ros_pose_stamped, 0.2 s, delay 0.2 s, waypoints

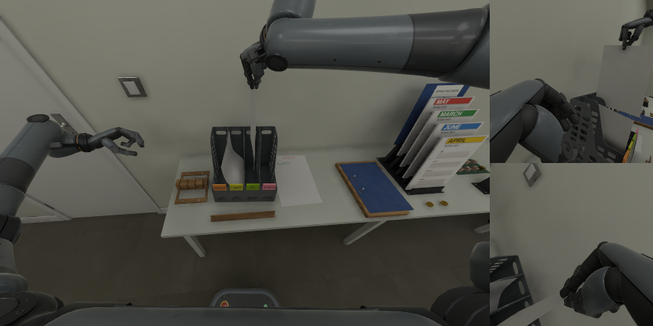R 649 -23 531, 25 -9 -96, 80 58 15, 0, tips 13 43 123, 24 48 124, 6 45 63, -14 43 56. L 570 406 331, -16 -80 -57, -81 44 -39, 22, tips 16 -27 123, 25 -66 124, 6 -66 125, -13 -40 66. Base. Head 1 48. Camera 130 1 742, 67 1 -74, 1 -100 0
right_pose: {position: {x: 0.6492, y: -0.0226, z: 0.5310}, orientation: {x: 0.456, y: 0.879, z: 0.017, w: 0.135}}
right_gripper: {position: 0.0000}
right_thumb: {thumb_x: 0.0131, thumb_y: 0.0429, thumb_z: 0.1228}
right_index: {index_x: 0.0236, index_y: 0.0481, index_z: 0.1241}
right_middle: {middle_x: 0.0056, middle_y: 0.0454, middle_z: 0.0633}
right_ring: {ring_x: -0.0135, ring_y: 0.0426, ring_z: 0.0563}
left_pose: {position: {x: 0.5699, y: 0.4064, z: 0.3306}, orientation: {x: 0.379, y: -0.802, z: 0.372, w: 0.274}}
left_gripper: {position: 0.0220}
left_thumb: {thumb_x: 0.0164, thumb_y: -0.0274, thumb_z: 0.1234}
left_index: {index_x: 0.0252, index_y: -0.0659, index_z: 0.1245}
left_middle: {middle_x: 0.0056, middle_y: -0.0660, middle_z: 0.1247}
left_ring: {ring_x: -0.0131, ring_y: -0.0399, ring_z: 0.0664}
base: {forward: 0.0000, left: 0.0000, turn_left: 0.000}
head: {pan: 0.010, tilt: 0.836}

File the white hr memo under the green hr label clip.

right_pose: {position: {x: 0.6664, y: -0.0222, z: 0.4899}, orientation: {x: 0.465, y: 0.875, z: 0.016, w: 0.136}}
right_gripper: {position: 0.0004}
right_thumb: {thumb_x: 0.0181, thumb_y: 0.0554, thumb_z: 0.1183}
right_index: {index_x: 0.0229, index_y: 0.0369, index_z: 0.1192}
right_middle: {middle_x: 0.0056, middle_y: 0.0451, middle_z: 0.0639}
right_ring: {ring_x: -0.0134, ring_y: 0.0424, ring_z: 0.0566}
left_pose: {position: {x: 0.5695, y: 0.4062, z: 0.3311}, orientation: {x: 0.379, y: -0.802, z: 0.372, w: 0.274}}
left_gripper: {position: 0.0228}
left_thumb: {thumb_x: 0.0165, thumb_y: -0.0273, thumb_z: 0.1234}
left_index: {index_x: 0.0250, index_y: -0.0659, index_z: 0.1245}
left_middle: {middle_x: 0.0056, middle_y: -0.0663, middle_z: 0.1249}
left_ring: {ring_x: -0.0133, ring_y: -0.0399, ring_z: 0.0665}
base: {forward: -0.0002, left: 0.0000, turn_left: 0.000}
